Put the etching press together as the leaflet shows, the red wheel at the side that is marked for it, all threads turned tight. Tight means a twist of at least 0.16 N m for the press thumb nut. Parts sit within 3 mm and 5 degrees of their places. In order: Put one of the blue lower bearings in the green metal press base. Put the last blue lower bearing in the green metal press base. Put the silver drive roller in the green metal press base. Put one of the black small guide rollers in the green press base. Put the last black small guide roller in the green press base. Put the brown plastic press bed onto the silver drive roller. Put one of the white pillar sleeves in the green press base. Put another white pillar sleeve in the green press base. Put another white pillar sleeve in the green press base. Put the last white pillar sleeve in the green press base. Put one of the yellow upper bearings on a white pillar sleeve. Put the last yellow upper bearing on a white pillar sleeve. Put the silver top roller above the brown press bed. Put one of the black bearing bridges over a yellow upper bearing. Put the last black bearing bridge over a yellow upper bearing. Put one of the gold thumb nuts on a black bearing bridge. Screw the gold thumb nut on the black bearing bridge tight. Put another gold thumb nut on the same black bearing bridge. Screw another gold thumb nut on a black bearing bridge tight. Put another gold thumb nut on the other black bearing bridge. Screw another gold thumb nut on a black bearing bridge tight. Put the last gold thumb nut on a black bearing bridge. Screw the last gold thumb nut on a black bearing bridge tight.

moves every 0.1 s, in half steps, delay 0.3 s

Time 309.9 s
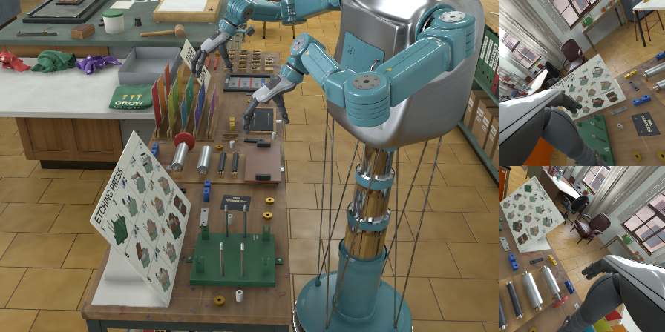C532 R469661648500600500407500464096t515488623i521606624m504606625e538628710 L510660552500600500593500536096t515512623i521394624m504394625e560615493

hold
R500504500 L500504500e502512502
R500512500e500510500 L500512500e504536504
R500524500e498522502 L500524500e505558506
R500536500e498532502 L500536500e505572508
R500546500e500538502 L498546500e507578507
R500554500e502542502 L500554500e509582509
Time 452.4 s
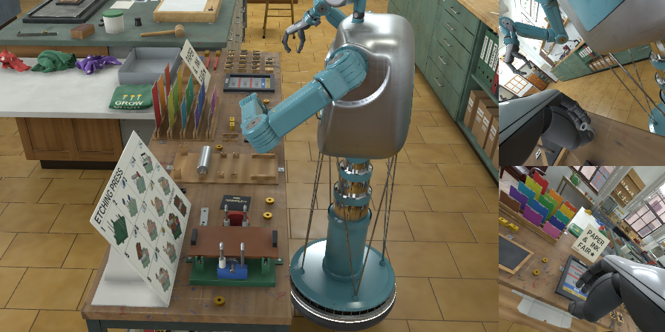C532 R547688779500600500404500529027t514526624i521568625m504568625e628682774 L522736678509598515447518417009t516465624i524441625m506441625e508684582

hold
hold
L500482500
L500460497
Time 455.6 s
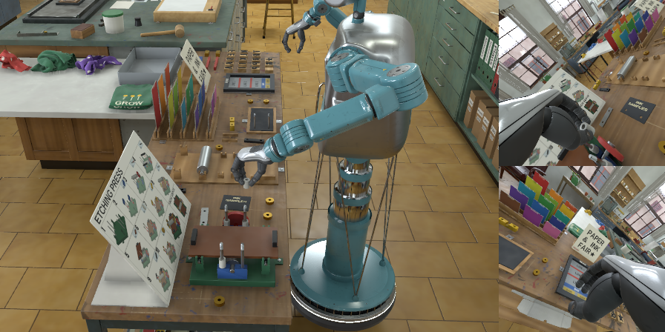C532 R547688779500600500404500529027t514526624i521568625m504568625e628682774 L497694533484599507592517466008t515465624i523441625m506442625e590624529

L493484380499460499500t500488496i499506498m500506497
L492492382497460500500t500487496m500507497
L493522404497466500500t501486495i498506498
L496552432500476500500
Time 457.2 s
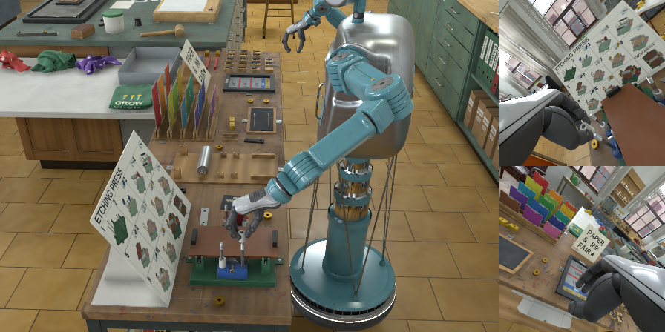C532 R547688779500600500404500529027t514526624i521568625m504568625e628682774 L494701488483599497597517516008t515465624i523441625m506442625e582630526

L500508500504500493500
L500510500
L500510500500500497500
L500512500
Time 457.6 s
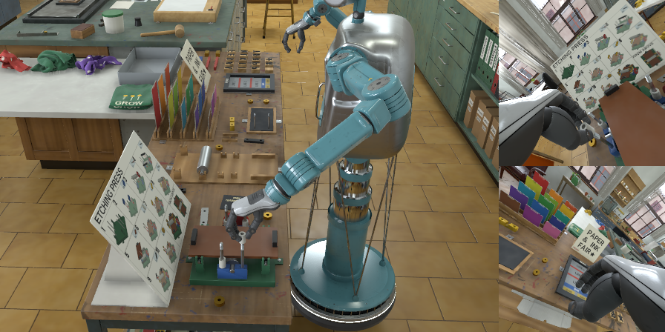C532 R547688779500600500404500529027t514526624i521568625m504568625e628682774 L494702488487599500598513517008t515465624i523441625m506442625e580630526

L500512500
hold
L500502500
hold
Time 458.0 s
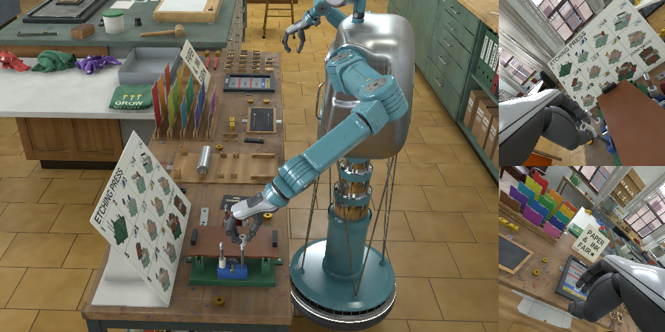C532 R547688779500600500404500529027t514526624i521568625m504568625e628682774 L494705488489599501598511517008t515465624i523441625m506442625e578630525

hold
L500510500
L500520500
L500522500
L500516500
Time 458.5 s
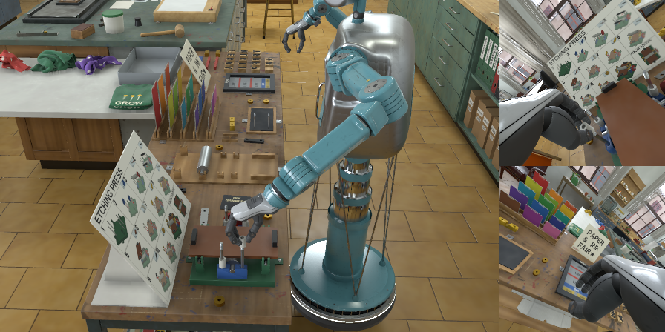C532 R547688779500600500404500529027t514526624i521568625m504568625e628682774 L494705488489599500598511517008t515465624i523441625m506442625e578631525

L500508500
hold
hold
L500514500
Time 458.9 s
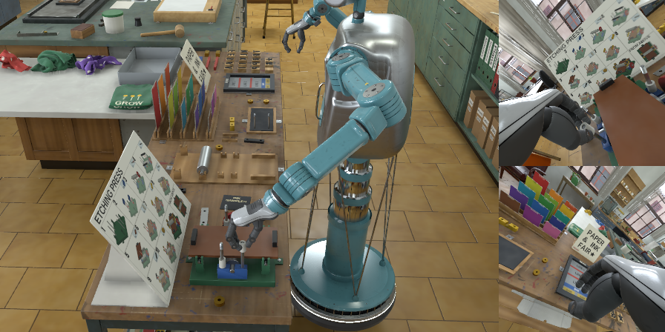C532 R547688779500600500404500529027t514526624i521568625m504568625e628682774 L494709488489599501598511517008t515465624i523441625m506442625e577633525

L500528500
L500544500
L500550500e497540497
L500546500e497542497
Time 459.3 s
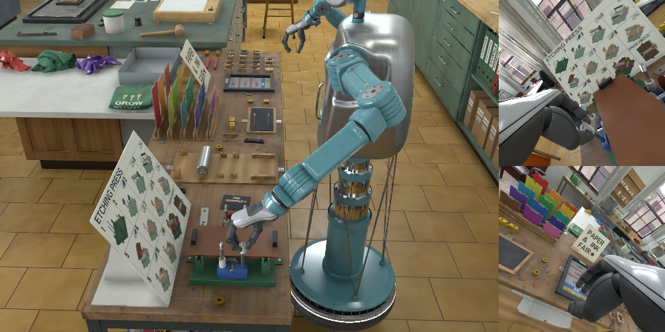C532 R547688779500600500404500529027t514526624i521568625m504568625e628682774 L494711488489599500598511517008t515465624i523441625m506442625e577634525

L500536500t499494498m500504498
L500522500t500498500i500501500m500501500
L500508500t500501500i500499500m500499500
Li500498500m500498500
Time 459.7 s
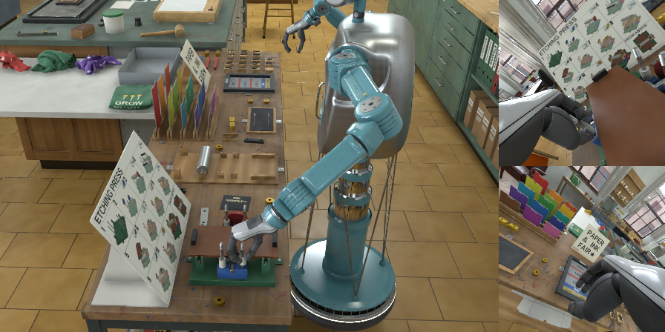C532 R547687779500600500404500529027t514526624i521568625m504568625e628682774 L494721488489599501598511517008t515465624i523441625m506442625e576641524

Lt500501500i500497500m500498500
Lt500502500i500497500m500497500
Lt500506500i500494500m500494500
hold
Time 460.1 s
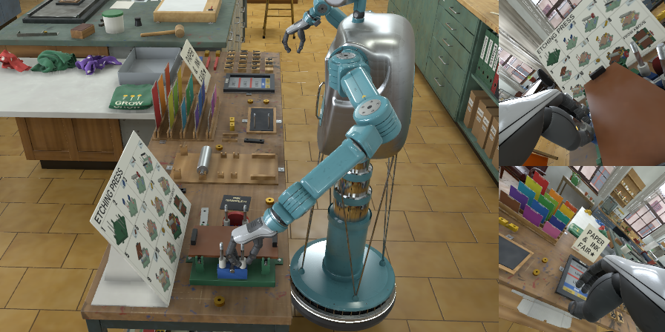C532 R547688779500600500404500529027t514526624i521568625m504568625e628682774 L494723488489599500598511517011t515466624i524440626m506440625e576643524

Li500497500
hold
Lm501499500
hold
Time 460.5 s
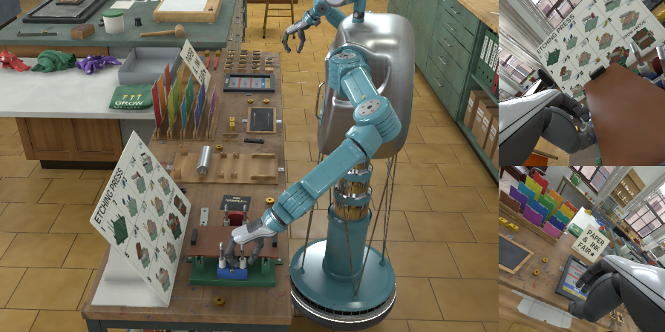C532 R547688779500600500404500529027t514526624i521568625m504568625e628682774 L494723488489599500598511517022t515472624i524434626m506435625e576643524

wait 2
L500480500
L500456500
L500428500
L500404506500502500500
L495390524496510499500
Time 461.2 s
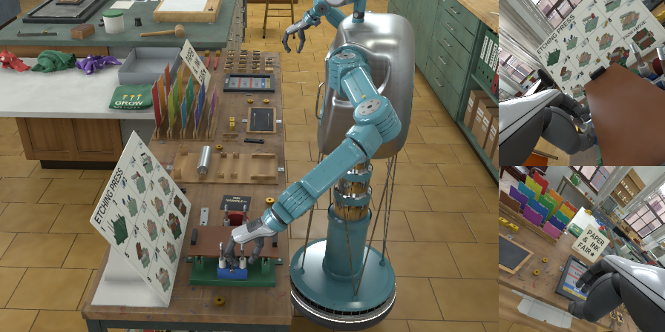C532 R547688779500600500404500529027t514526624i521568625m504568625e628682774 L494721488489599501598511517024t515472624i524434626m507433625e576642524

L491392548490518498500
L484418579484532498500
L479448606479546498500e512450516
L476480623475552499500e503462511
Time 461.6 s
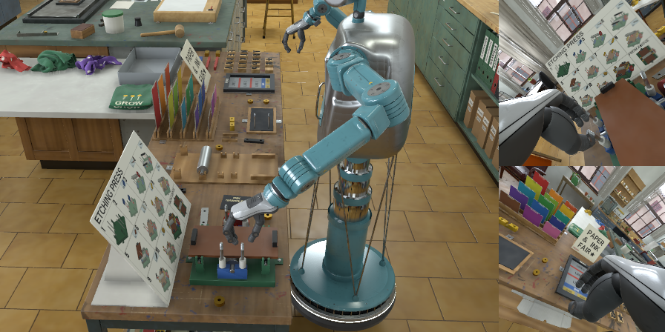C532 R547687779500600500404500529027t514526624i521568625m504568625e628682774 L494702490490599499598510514024t515472624i524434626m507433625e580631525

L473500628473554501500e491470508
L468510628474554505500
L459512625476552507500
L447510618479550509500
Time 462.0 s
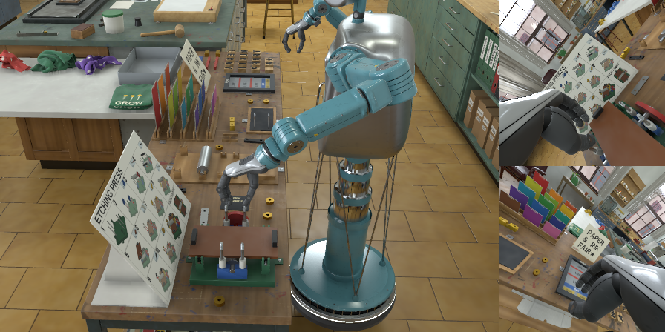C532 R547688779500600500404500529027t514526624i521568625m504568625e628682774 L490690510489599487598509483024t515472624i524434626m507433625e583619529

L436510612481548510500
L426512605483544511500
L419512597484540512500
L412510590487538512500
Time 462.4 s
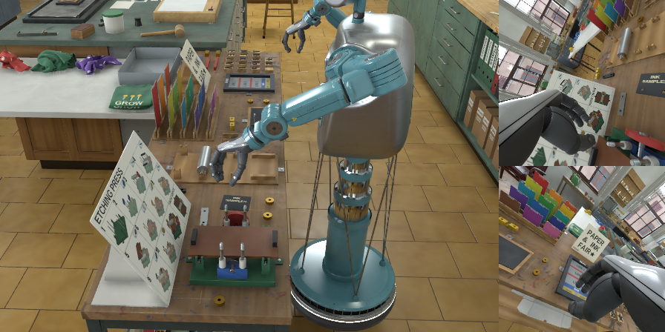C532 R547688779500600500404500529027t514526624i521568625m504568625e628682774 L481692536477594475584506446024t515472624i524434626m507433625e574614529

L405506583490536513500
L401506579490534513500
L402508577488534514500
L402508577490534515500
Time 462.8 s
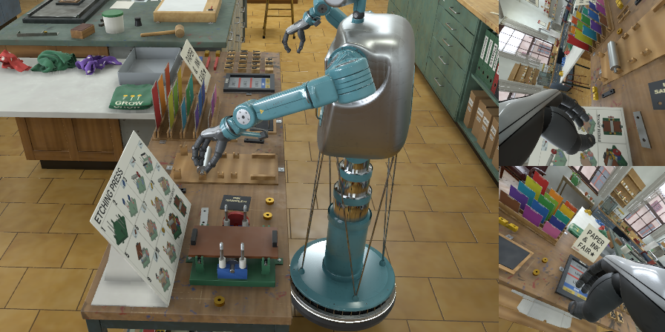C532 R547688779500600500404500529027t514526624i521568625m504568625e628682774 L461694560460588474560504420024t515472624i524434626m507433625e552626527

L402508577493534515500
L401514579493534515500
L404524576493532515500e414582577
L414548569495530515500e426564579
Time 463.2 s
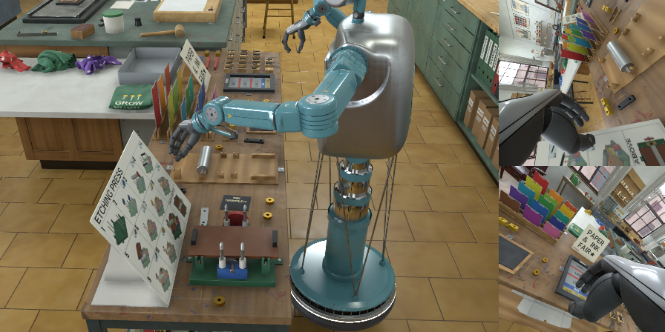C532 R547688779500600500404500529027t514526624i521568625m504568625e628682774 L442695574447582478541502409024t515472624i524434626m507433625e538646530

L427574559497526514500
L450594540497516508500
L473598521497508506500
L490582507
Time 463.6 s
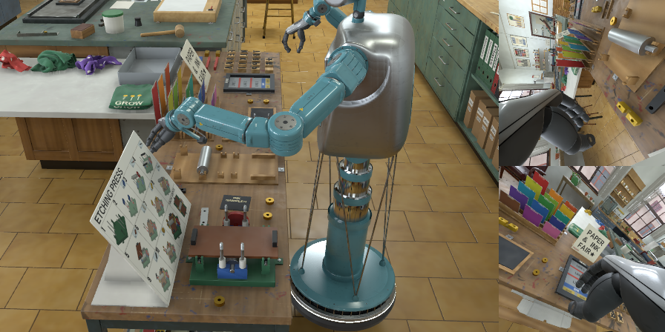C532 R547688779500600500404500529027t514526624i521568625m504568625e628682774 L419703592434575490516501401024t515472624i524434626m507433625e518668550

L499558501
L500530500
hold
hold
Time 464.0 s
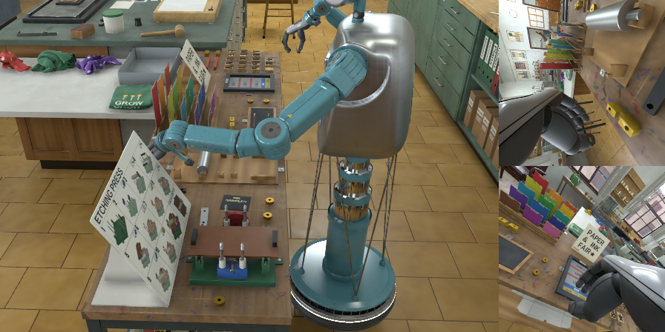C532 R547688779500600500404500529027t514526624i521568625m504568625e628682774 L414719596431572493510500400024t515472624i524434626m507433625e515675557

hold
Lt500502500i500498500m500501500
Lt500510502i499488502m499507496
Lt500523502i497474502m498519478
Lt500532500i493468499m499520462
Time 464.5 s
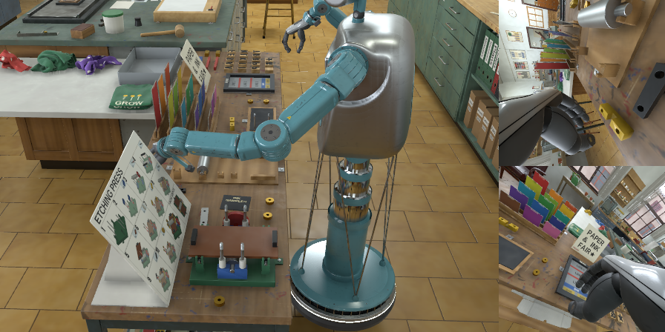C532 R547688779500600500404500529027t514526624i521568625m504568625e628682774 L414723596431572493510500401024t515472624i524434626m507433625e515677559

Lt500529497i493474496m502514462
Lm501505476
hold
Lm500500495
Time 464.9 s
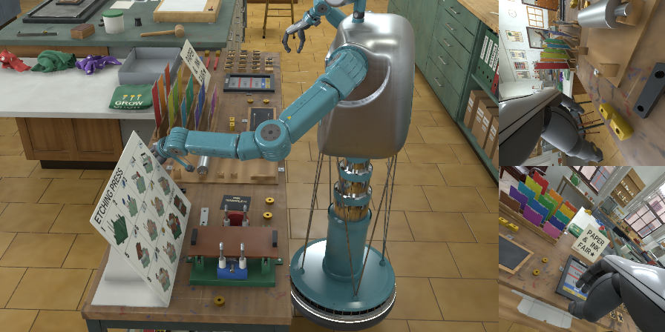C532 R547688779500600500404500529027t514526624i521568625m504568625e628682774 L414723596431572493510500401056t515500626i519403627m506455594e515677559

Lm500499496
L503508500t500496501i499505501
L507524499500502500500
L511540500t501495501i500504501
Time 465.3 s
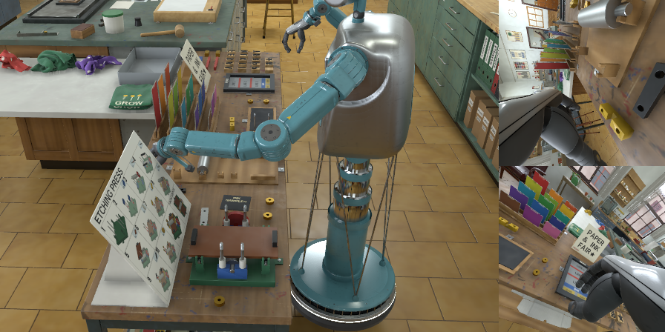C532 R547688779500600500404500529027t514526624i521568625m504568625e628682774 L414723596431572493510500401070t515511623i516395624m506457577e515677559

L514552500t500492502i500503501m500500499
L513554499t500498500i500496499
L508546500500502500500t500494500i500501499
L503530500t500492499i500506499
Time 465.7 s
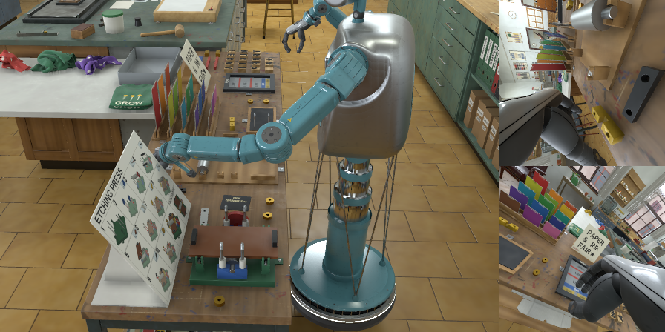C532 R547688779500600500404500529027t514526624i521568625m504568625e628682774 L415729596431572494509500400061t515506624i515404627m506456575e516679559

L501514501t500491499i500505499
L500504500t500496501i500501500m500500499
Lt501497501i500500501m500500498
Lt501491500i501510500m500500497
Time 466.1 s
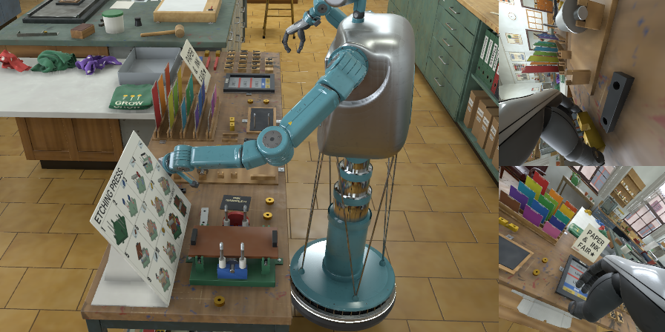C532 R547688779500600500404500529027t514526624i521568625m504568625e628682774 L417737596431572494508500400050t515498625i515409627m506456574e517683562

Lt501490500i501512500m500500497
Lt500489500i500511500m500500497
Lt500488500i500511500
Lt500487500i500512500m500500498
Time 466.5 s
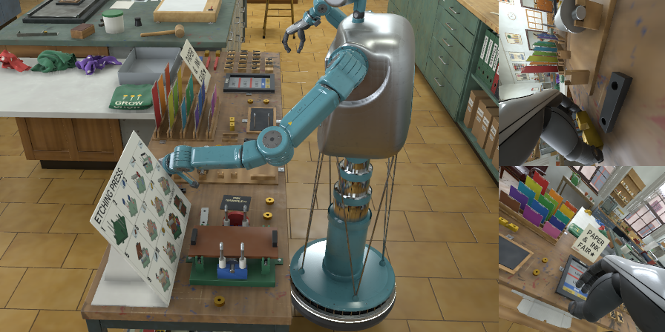C532 R547688779500600500404500529027t514526624i521568625m504568625e628682774 L417737596431572494508500400048t515496625i516409627m506456571e517683562

Lt501486499i501513500
Lt501484499i501514500m500500498
L500488500i501516500
L500470500t500483499i500518500
L500442500t500482499i501519500
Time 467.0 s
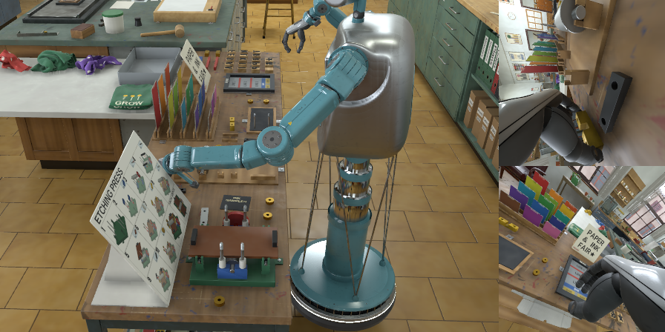C532 R547688779500600500404500529027t514526624i521568625m504568625e628682774 L417737596431572494508500400047t516495625i515409626m506456568e517683562

L500416500t500481499i501520500m500499499e501458460
L500394500t500479499i501521500e499448459
L501380499e498446463
L501374496t501477498i501523499m500500499e498446469
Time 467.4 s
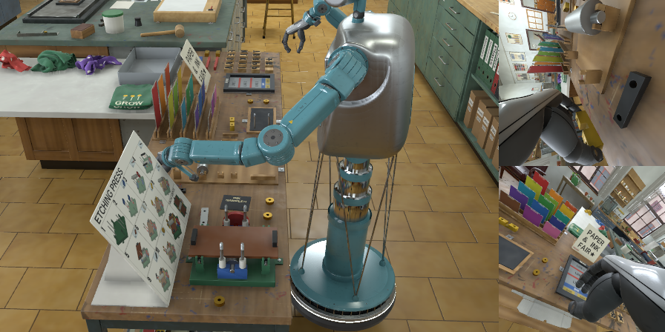C532 R547688779500600500404500529027t514526624i521568625m504568625e628682774 L417729596431572494508500400047t515495624i515409626m506456567e517681559

L504372493500498500500t501476498i501524499
L512378480501492501500t501475498i501525499m500500498
L528390460501484501500t502474498i502527499
L544412436500474500500
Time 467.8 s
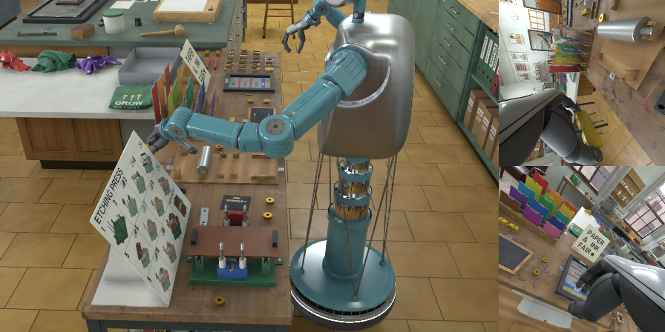C532 R547688779500600500404500529027t514526624i521568625m504568625e628682774 L417703595431572494509500400047t515494624i515410626m506455566e517669551

L555440416501466499500t502472497i502529498m500500499
L563466404501462499500
L567482400500460500500
L569490398500460500500
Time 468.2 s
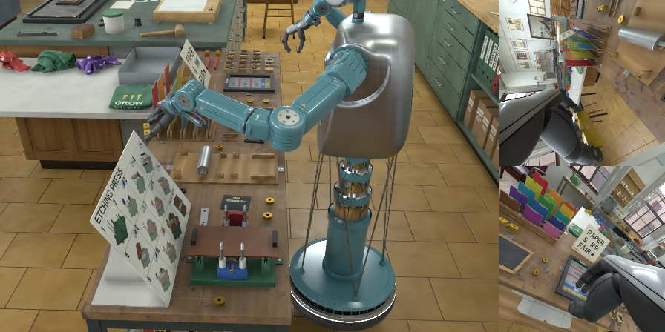C532 R547688779500600500404500529027t514526624i521568625m504568625e628682774 L424682585432572484523500403047t515495625i516410626m506455564e522658542

L569494398501458499500
L567492397501458499500e581408483
L567492397500458500500e574426493
L567492397500458500500e572442497
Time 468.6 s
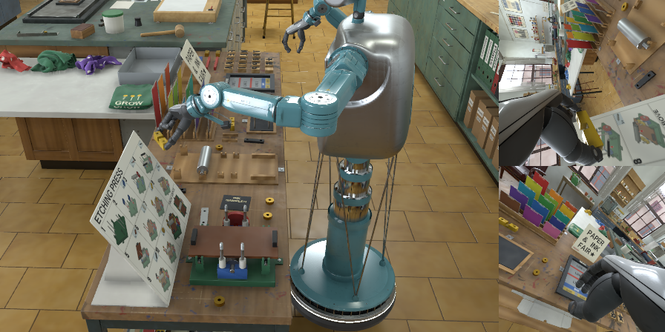C532 R547688779500600500404500529027t514526624i521568625m504568625e628682774 L439678563440572465551500414047t515494625i516410626m506455563e541641529

L567494397501458499500
L566494395501458499500
L566492395500458500500
L566492395500458500500
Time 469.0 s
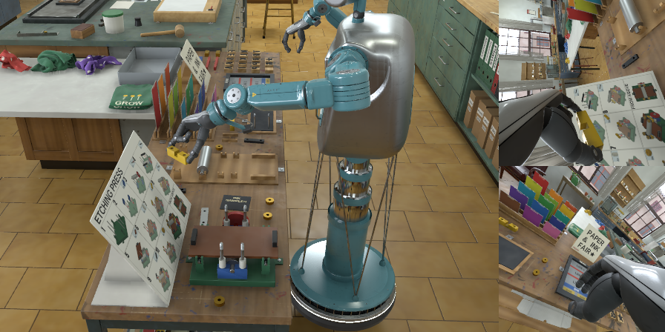C532 R547687779500600500404500529027t514526624i521568625m504568625e628682774 L454677540453572448574501433047t515494625i516410626m506455563e558624527

L566492395499458499500
L566496395500458497500
L564504397500460500500
L561528402500462500500
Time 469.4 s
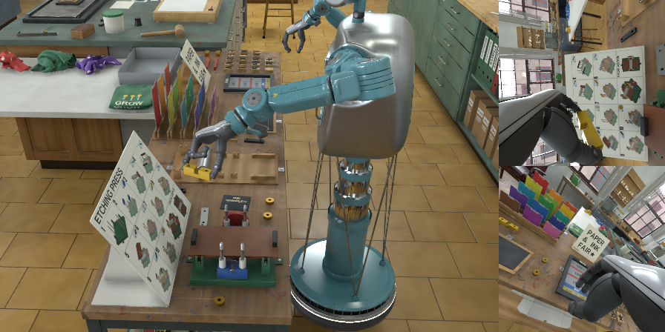C532 R547688779500600500404500529027t514526624i521568625m504568625e628682774 L469675517471572437591501459047t515494625i516410626m506455563e571618528

L553560416500466500500
L537584440499476499500
L519598465499486499500e489560483
L507590487
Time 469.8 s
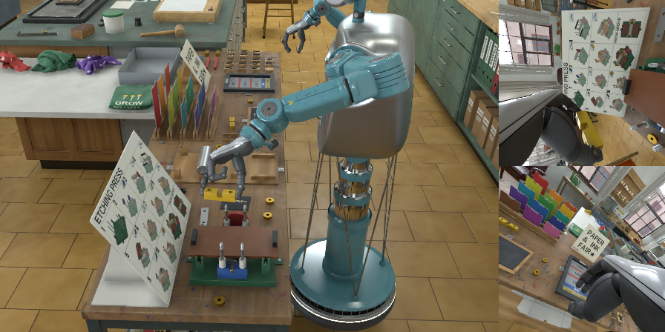C532 R547688779500600500404500529027t514526624i521568625m504568625e628682774 L483679495490572432599501486047t515494625i516410626m506455563e578616529

L501568499500498500500
L501540501
L500516500
hold
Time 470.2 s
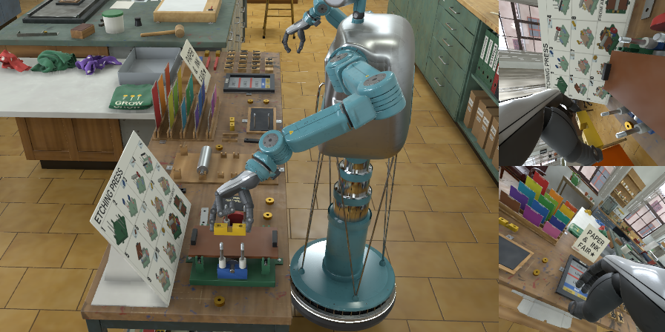C532 R547688779500600500404500529027t514526624i521568625m504568625e628682774 L487698489497572431600500495047t515494625i516410626m506455563e577627526

hold
hold
hold
L501500501
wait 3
L501510501497500500500
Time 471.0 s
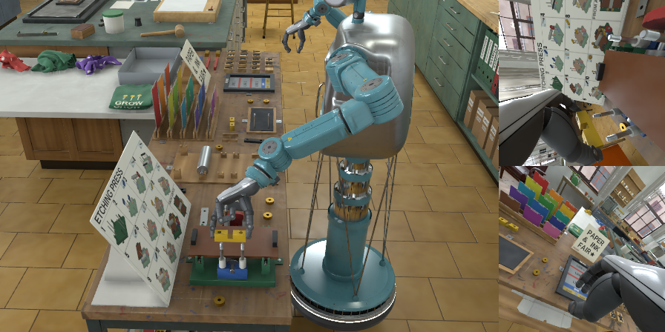C532 R547688779500600500404500529027t514526624i521568625m504568625e628682774 L487702489497572431600500496047t515494625i516410626m506455563e575630525

L506518503
L503518503
L501512501
L500510500
L500510500
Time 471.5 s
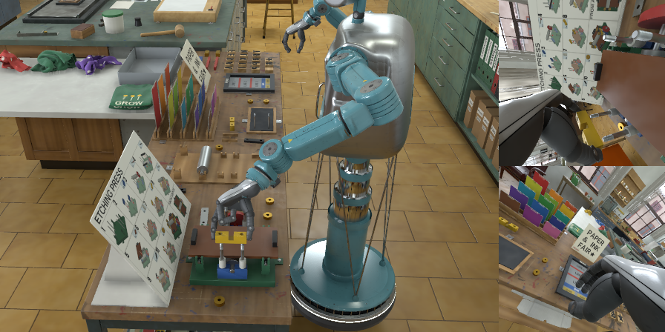C532 R547688779500600500404500529027t514526624i521568625m504568625e628682774 L488704489497571430600500496047t515494625i516410626m506455563e575631525

L500508500
hold
hold
hold
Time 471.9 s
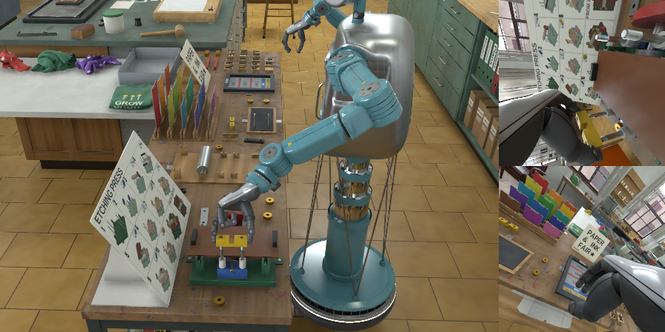C532 R547688779500600500404500529027t514526624i521568625m504568625e628682774 L488706489497571430600500496047t515494625i516410626m506455563e575632525

L500508500
L500518500
L500520500
L500518500
hold
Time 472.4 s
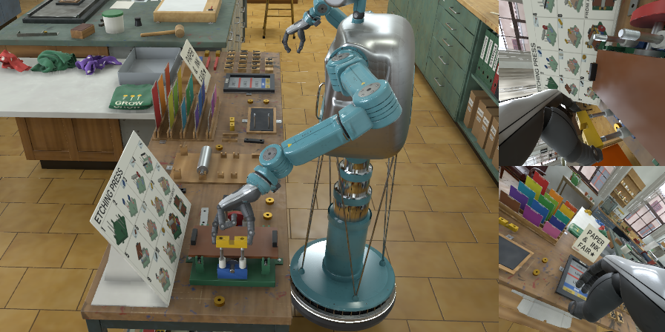C532 R547688779500600500404500529027t514526624i521568625m504568625e628682774 L488708489497571430600500496047t515494625i516410626m506455563e574634524

hold
hold
L500514500
L500526500
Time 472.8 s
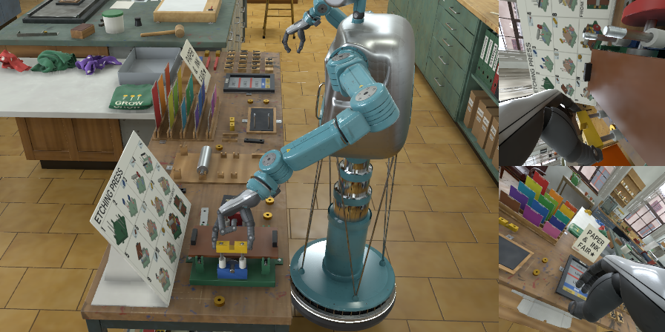C532 R547688779500600500404500529027t514526624i521568625m504568625e628682774 L488711489497571430600500496047t515494625i516410626m506455563e573635524

L500532500
L500530500t502478498i501523499m500500499
L500518500t500493500i500508500m500500499
L501508501t500501500i500499500m500500501
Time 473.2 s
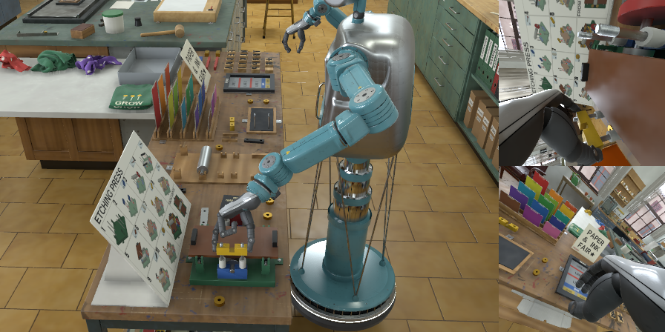C532 R547688779500600500404500529027t514526624i521568625m504568625e628682774 L488714489497571430600500496047t515494625i516410626m506455563e572636524

Lt500501500m500500501
Lt500501500i500498500
Lt500502500i500498500
Lt500507500i500495500m500500501
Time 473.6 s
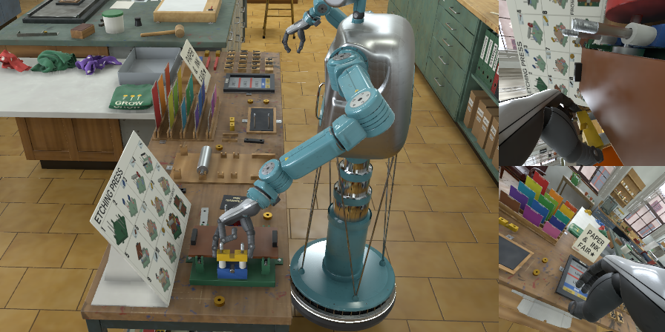C532 R547688779500600500404500529027t514526624i521568625m504568625e628682774 L488718489497571430600500496049t516496624i516409626m506455563e571638524

Lt500507500i500494500m500501505
Li500497500m500500506
Li500501500m500500506
Lm500500505
Lm500501504
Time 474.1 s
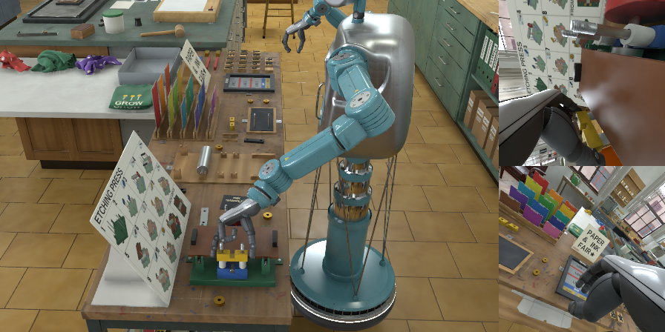C532 R547688779500600500404500529027t514526624i521568625m504568625e628682774 L488718489497571430600500496059t515503624i515402626m506456565e571638524

Li500499499
hold
Lm500500501
L499498499
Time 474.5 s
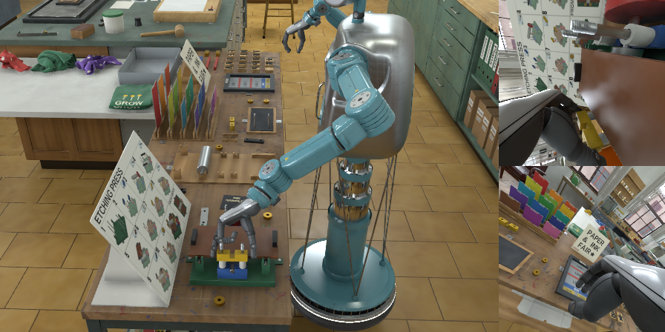C532 R547688779500600500404500529027t514526624i521568625m504568625e628682774 L488718489497571430600500496060t515504624i515403626m506456573e571638524

L500480500
L500460503
L498432510500502500500
L495412521503506500500t500501500i500499500
